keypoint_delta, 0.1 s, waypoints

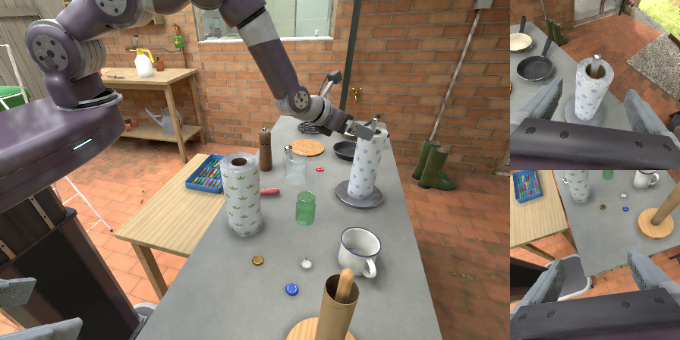R -245 256 132, 37 73 57, 87 -5 -49, 94. L 259 283 618, 82 48 31, 35 -1 -94, 94. Base. Camera 547, -3 55 83, 100 5 0

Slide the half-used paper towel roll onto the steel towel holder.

R500500500501500500501500500 L481476492498504502497502501 B501500500
